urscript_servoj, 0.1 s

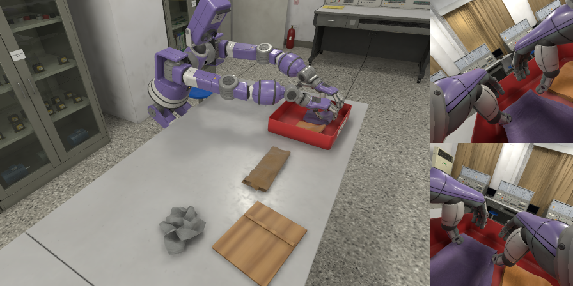R joints 117 0 -70 27 59 -26 26, 843 13 858, 39 32 -87, 89 10 44, 42, tips 15 18 124, 21 75 125, 4 75 125, -12 75 121. L joints 128 14 -108 39 84 -19 27, 846 95 856, 41 -16 -90, -88 18 -43, 47, tips 14 -13 125, 21 -75 126, 4 -75 125, -13 -76 122. Torso joints 262. Base. Camera 1012 -1228 1543, -45 68 -59, 85 53 -4
servoj([2.0410, 0.0071, -1.2289, 0.4634, 1.0376, -0.4502, 0.4455]) # right
rq_move(143) # right
set_thumb([0.015, 0.018, 0.124]) # right
set_index([0.021, 0.075, 0.125]) # right
set_middle([0.004, 0.075, 0.125]) # right
set_ring([-0.012, 0.075, 0.121]) # right
servoj([2.2273, 0.2529, -1.8836, 0.6743, 1.4682, -0.3244, 0.4712]) # left
rq_move(130) # left
set_thumb([0.014, -0.013, 0.125]) # left
set_index([0.021, -0.075, 0.126]) # left
set_middle([0.004, -0.075, 0.125]) # left
set_ring([-0.013, -0.076, 0.122]) # left
set_torso([0.262])
set_base([0.000, 0.000, 0.0000])

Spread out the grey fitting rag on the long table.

servoj([2.0707, 0.0393, -1.2496, 0.5373, 1.0310, -0.5251, 0.5057]) # right
rq_move(144) # right
set_index([0.020, 0.076, 0.126]) # right
set_ring([-0.012, 0.076, 0.121]) # right
servoj([2.2685, 0.2733, -1.8747, 0.7200, 1.4765, -0.3845, 0.4744]) # left
rq_move(143) # left
set_thumb([0.015, -0.018, 0.124]) # left
set_index([0.021, -0.076, 0.125]) # left
